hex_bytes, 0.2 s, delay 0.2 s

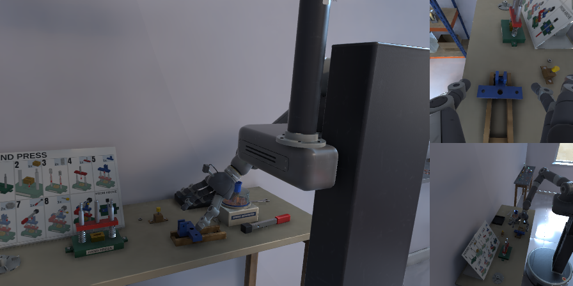R -49 468 1054, -67 70 -26, -38 -2 93, 130, tips 0 -78 176, 30 124 157, 0 76 178, -30 123 159. Base. Camera 558, 1 20 98, 100 -5 0

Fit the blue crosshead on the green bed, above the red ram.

7FB80580580080080023E800800800800800800800800800800800800800800800
